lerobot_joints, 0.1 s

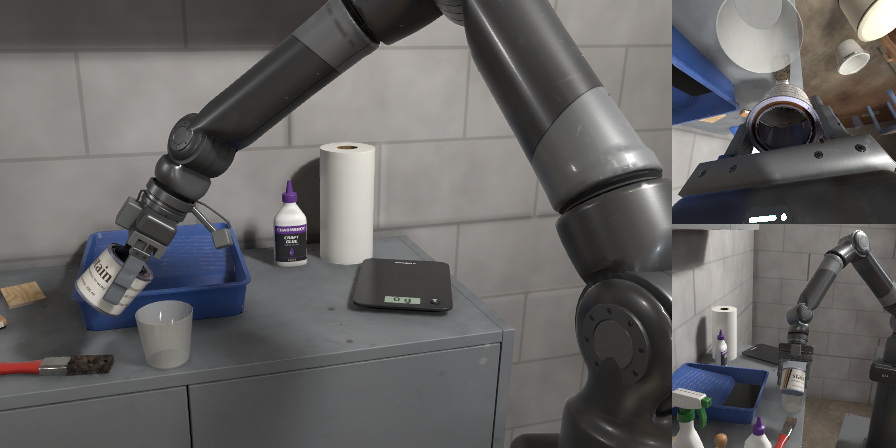R joints 68 38 40 100 7 26 -59, 628 -333 128, 56 13 -82, -23 97 -1, 73. Camera 356 489 472, -3 -95 -30, -100 4 0
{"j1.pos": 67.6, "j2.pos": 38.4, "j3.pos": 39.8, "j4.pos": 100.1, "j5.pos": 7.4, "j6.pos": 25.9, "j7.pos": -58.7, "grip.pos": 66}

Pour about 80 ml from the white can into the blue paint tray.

{"j1.pos": 70.6, "j2.pos": 40.9, "j3.pos": 43.0, "j4.pos": 101.6, "j5.pos": 8.6, "j6.pos": 22.3, "j7.pos": -61.8, "grip.pos": 61}
